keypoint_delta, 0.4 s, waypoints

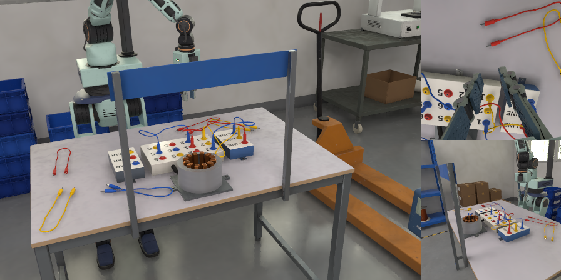R -104 550 1680, -1 100 2, 72 -1 69, 30. Base. Camera 1546, -1 41 91, 100 3 0

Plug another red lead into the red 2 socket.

R522505515466493510435493531 B500500500
